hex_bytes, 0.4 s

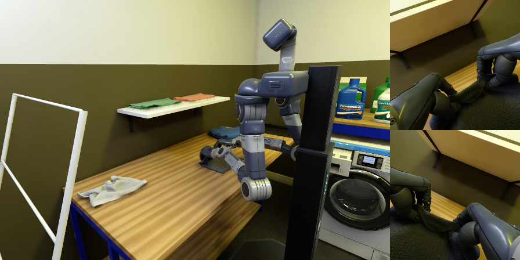R 120 522 1259, -58 81 6, -69 -53 50, 5, tips 16 34 125, 20 55 127, 1 53 127, -13 49 122, -27 49 109. L 62 524 1188, -15 81 57, 59 53 -61, 5, tips 15 -33 125, 20 -53 126, 5 -53 127, -13 -48 122, -27 -49 109. Base. Camera 1354, -1 28 96, 100 3 0

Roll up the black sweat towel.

8077967D162C7EF7FCFF380080080080080080080080080080080080080080080081D84F7D29E48077F3FFF800800800800800800800800800800800800800800800800800800
